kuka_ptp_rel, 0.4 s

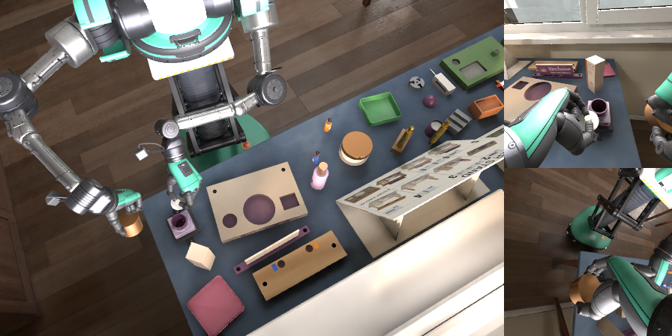R joints 107 55 -100 86 106 -88 -130, 541 -296 116, 46 -7 -89, -82 36 -45, 51, tips 15 13 124, 24 79 125, 6 80 125, -10 43 56, -22 41 51. L joints 57 -1 -69 92 1 -92 114, 517 -161 73, 30 -46 -84, -83 -55 1, 3, tips 18 -33 106, 18 -58 108, 6 -44 68, -10 -41 60, -21 -40 54. Torso joints 218. Base. Camera 902 -12 1026, -40 8 -91, 30 95 -5

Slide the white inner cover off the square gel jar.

R: PTP_REL {A1 0.01, A2 -0.05, A3 0.00, A4 -0.07, A5 0.01, A6 -0.02, A7 -0.01}
R: GRIP(36.0)
L: PTP_REL {A1 2.51, A2 -1.92, A3 -11.35, A4 -2.95, A5 1.84, A6 -9.81, A7 21.20}
L: GRIP(0.2)
L: SET_index({index_x 0.0, index_y 0.9, index_z 0.0})
L: SET_middle({middle_x 0.0, middle_y 0.0, middle_z -1.5})
L: SET_ring({ring_x 0.1, ring_y -1.2, ring_z -2.2})
L: SET_little({little_x -0.1, little_y -1.0, little_z -1.2})
